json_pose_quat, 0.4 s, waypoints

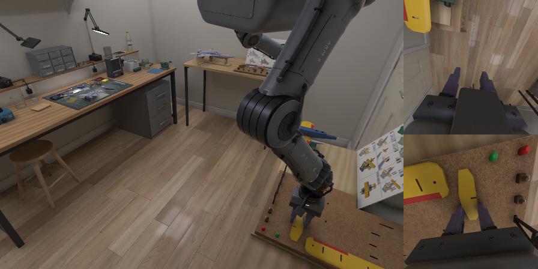R 84 -282 860, 0 0 -100, -52 85 0, 33. L 565 274 991, 0 0 -100, -53 85 0, 48. Base. Camera -459 -547 1534, 41 73 -55, 87 -49 1
{"right": {"position": [0.084, -0.282, 0.860], "rotation": [0.001, -0.271, 0.963, 0.000], "gripper": 0.033}, "left": {"position": [0.565, 0.274, 0.991], "rotation": [0.001, -0.274, 0.962, 0.001], "gripper": 0.048}, "base": [0.000, 0.000, 0.000]}

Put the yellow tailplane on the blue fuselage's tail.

{"right": {"position": [0.092, -0.279, 0.884], "rotation": [0.001, -0.296, 0.955, 0.000], "gripper": 0.030}, "left": {"position": [0.564, 0.274, 0.991]}}
